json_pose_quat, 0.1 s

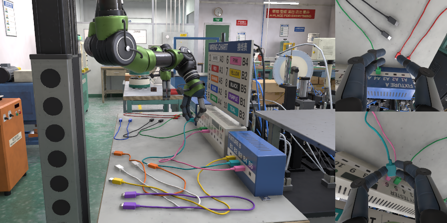R 376 -17 117, -1 3 -100, -61 79 3, 14, tips 0 -15 144, 12 16 147, -12 16 146. L 316 399 133, 1 0 -100, 1 100 0, 24, tips 0 21 145, 12 -20 146, -12 -20 147. Base. Camera 145 -1083 383, 12 97 -22, 99 -12 0
{"right": {"position": [0.376, -0.017, 0.117], "rotation": [0.000, -0.322, 0.946, 0.015], "gripper": 0.014, "thumb": [0.000, -0.015, 0.144], "index": [0.012, 0.016, 0.147], "middle": [-0.012, 0.016, 0.146]}, "left": {"position": [0.316, 0.399, 0.133], "rotation": [0.007, 0.003, 1.000, -0.002], "gripper": 0.024, "thumb": [0.000, 0.021, 0.145], "index": [0.012, -0.020, 0.146], "middle": [-0.012, -0.020, 0.147]}, "base": [0.000, 0.000, 0.000]}

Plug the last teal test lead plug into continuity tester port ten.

{"right": {"position": [0.391, -0.101, 0.106], "rotation": [0.000, -0.151, 0.988, 0.006], "gripper": 0.000, "thumb": [0.000, 0.012, 0.130], "index": [0.012, -0.009, 0.135], "middle": [-0.012, -0.007, 0.135]}}
